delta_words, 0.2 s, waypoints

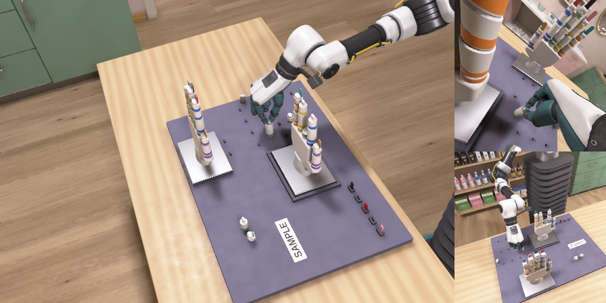R 27 865 842, 0 100 0, -96 0 -28, 0, tips 15 38 124, 17 53 126, 6 44 74, -10 40 66, -21 39 59. Base. Camera 1783, -7 76 65, 100 9 0

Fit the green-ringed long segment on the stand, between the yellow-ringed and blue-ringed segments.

R right 0t503525489i504475488m500500497r500500497l501500497 B500500500
